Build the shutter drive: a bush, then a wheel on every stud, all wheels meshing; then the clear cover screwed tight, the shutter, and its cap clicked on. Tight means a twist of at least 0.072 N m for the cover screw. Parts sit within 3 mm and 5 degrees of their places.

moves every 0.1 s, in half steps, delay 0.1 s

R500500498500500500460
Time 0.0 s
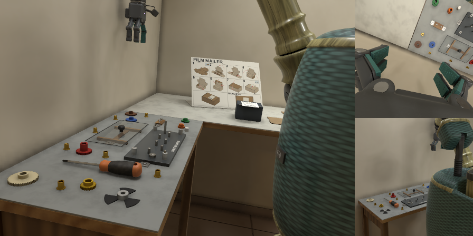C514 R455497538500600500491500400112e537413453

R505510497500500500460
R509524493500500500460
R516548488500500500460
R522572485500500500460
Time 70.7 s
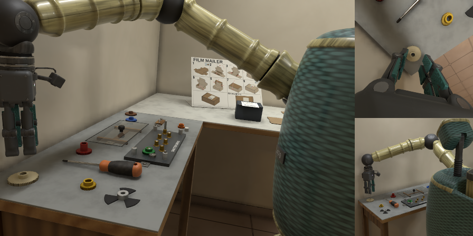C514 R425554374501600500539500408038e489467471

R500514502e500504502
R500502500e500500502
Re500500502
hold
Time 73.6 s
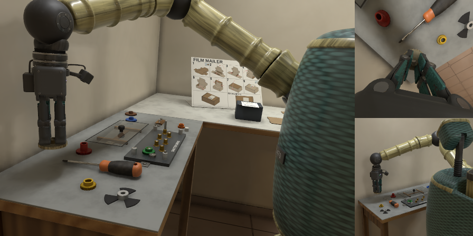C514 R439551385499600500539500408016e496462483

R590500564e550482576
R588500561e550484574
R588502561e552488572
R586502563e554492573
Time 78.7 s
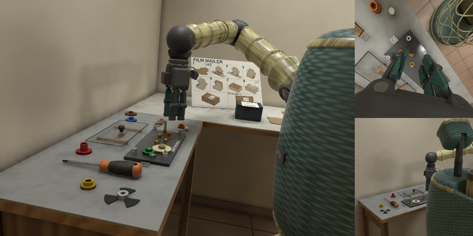C514 R501551457499600499537499407038e567479560

R520500596
R520502596
R521500594
R518504583
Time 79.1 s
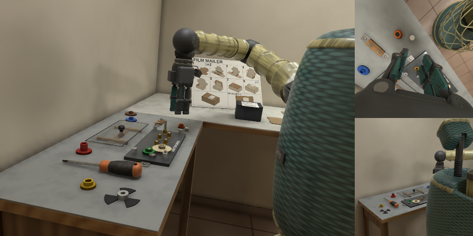C514 R506551481500600499536499407038e587498570

R515512565
R508522542
R503532519
R501528504
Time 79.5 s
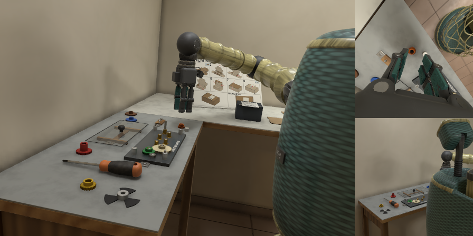C514 R509553496500600499536499407038e600514573

R500512500
hold
hold
hold
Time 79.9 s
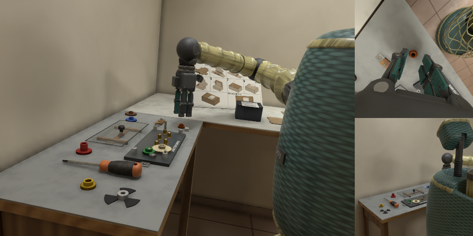C514 R510557496500600500536500407038e600515573

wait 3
R500510498500500500492
R500524500
R500536502
R502542502
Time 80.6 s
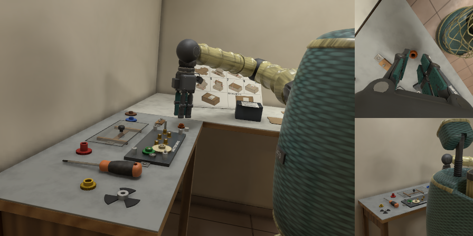C514 R510559496500600500536500407030e600516573

R502538500
R500526498
R500514498
hold
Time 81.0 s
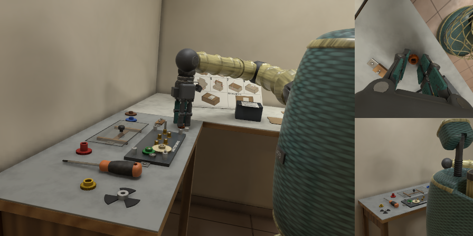C514 R510567497500600500536500407030e601519573

hold
R500498498500500500470
hold
hold
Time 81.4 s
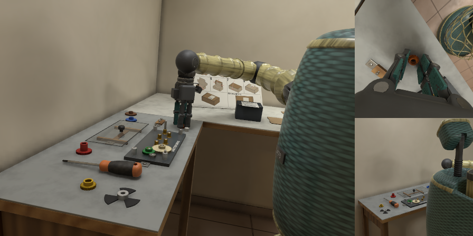C514 R510568497500600500536500407030e601519573

hold
hold
hold
R500480500
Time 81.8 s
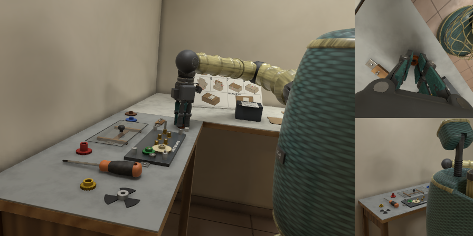C514 R510568497500600500536500407016e601519573

R498458498
R495434491
R493424479500498500500
R485440449500494500500
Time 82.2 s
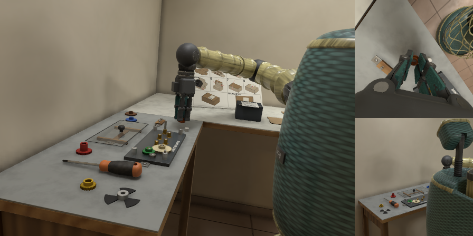C514 R509560496500600500536500407016e600516573

R477466422500490500500
R469486405500488500500e411398471
R466496398498488500500e404402464
R467500396498488500500e399406455
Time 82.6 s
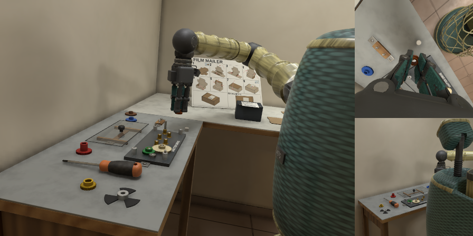C514 R505551484500600501541501409016e586496569

R467500394498488500500e397412447
R467500394498488502500e398422439
R467502396498488502500e401430433
R466502398498490502500e403440429
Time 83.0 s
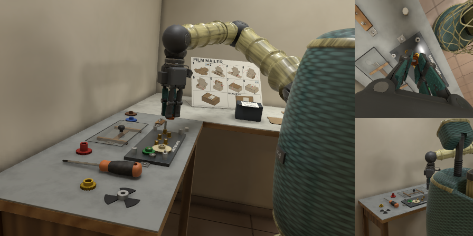C514 R497550458500600501550501414016e563475557

R468506402498492500500e407452428
R475520420498494500500e422470440
R482538445e440490457
R490544472e460506480
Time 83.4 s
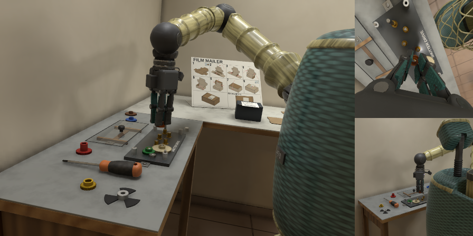C514 R491551439501600501555500417016e543464541

R497538492
R500524498
hold
hold
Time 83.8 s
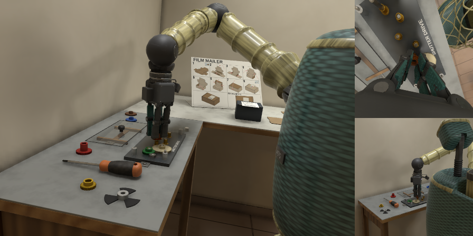C514 R490560434501600500556500417016e537465538

hold
R502500502500498500500
R501504504500494500500
R502506502500492500500
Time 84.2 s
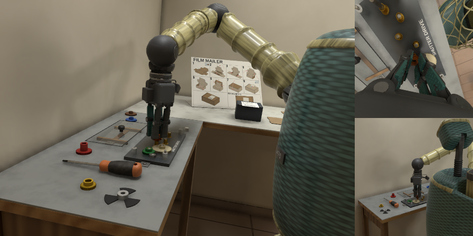C514 R490560434500600500557500418016e537465538

R500508500
R500510500
R500510500
R500510498
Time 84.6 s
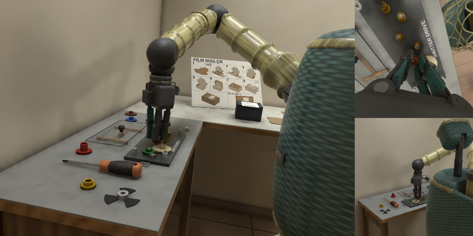C514 R490562435500600500559500419016e536466539

R500510498
R500510500
R500508500
R500506500
